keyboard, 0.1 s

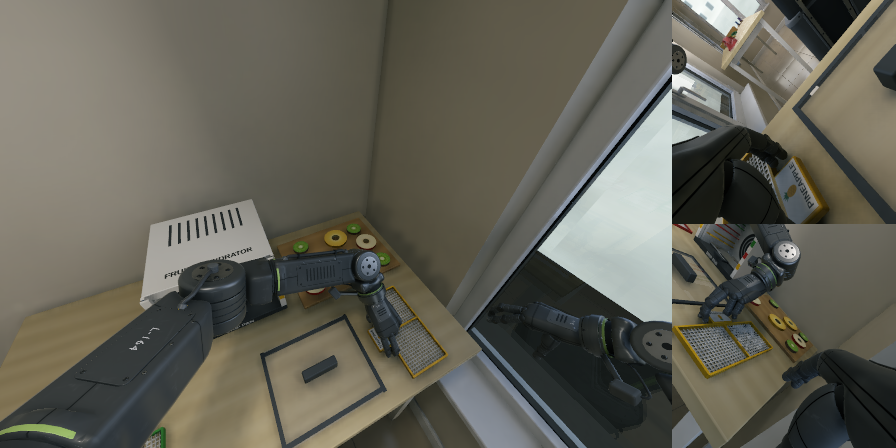R 369 507 219, -14 98 15, -67 -20 71, 81, tips 13 -11 103, 20 88 105, 5 89 106, -8 34 55, -18 33 50. L 108 601 258, 13 99 6, -44 0 90, 77, tips 13 6 104, 20 -84 105, 5 -84 105, -8 -33 55, -18 -33 50. Base. Camera 618, 0 67 74, 100 0 0

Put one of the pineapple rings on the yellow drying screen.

L> a5 r17 s1 q2 x1
